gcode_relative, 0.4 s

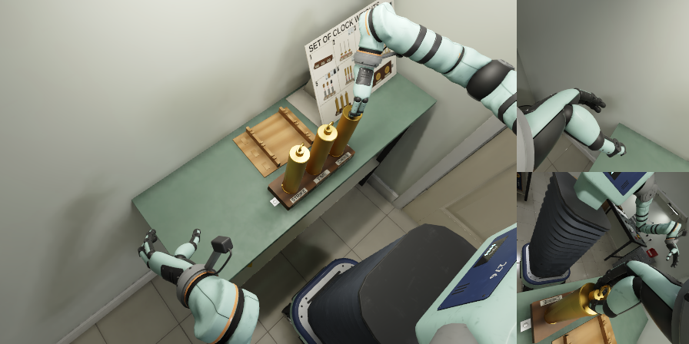R 481 -195 245, 0 0 -100, -56 83 0, 15, tips 13 23 104, 21 50 106, 6 52 105. L 469 351 321, 63 -44 -64, -58 -82 0, 66, tips 13 0 105, 20 -79 106, 5 -79 105. Base. Camera 265 337 866, 34 -31 -89, -65 -76 2

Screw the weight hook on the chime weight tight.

T1 G91 G1 X0.0 Y-0.4 Z-0.1 A0.1 B0.0 C-2.7 S0.0
T1 M100 (thumb) 1.8 15.3 -4.9
T1 M100 (index) -1.2 -4.3 -2.2
T1 M100 (middle) -0.9 -7.9 -3.1
T2 G91 G1 X0.1 Y-0.6 Z0.1 A0.0 B0.0 C0.0 S66.2
